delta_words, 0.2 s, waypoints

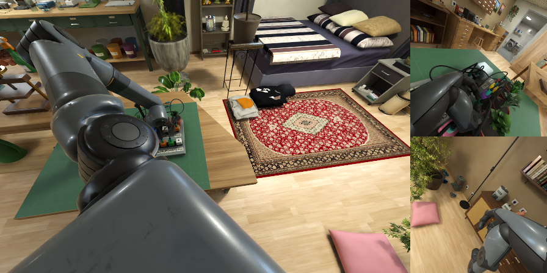R 480 324 -55, -1 100 -1, 58 0 -82, 28, tips 17 16 108, 27 77 109, 6 44 75, -13 40 67. L -401 546 431, -73 47 49, 43 -24 87, 0, tips 15 -36 107, 25 -56 111, 6 -45 63, -14 -43 56. Base. Head 43 54. Camera 622, 0 81 58, 100 0 0

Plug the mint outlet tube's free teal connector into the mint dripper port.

R right 0 open 1t500500500i500500500m500500500r500500500 L right 1 down 3 near 1 tipaway 0t503490496i499510493m500500501r500500500 B500500500
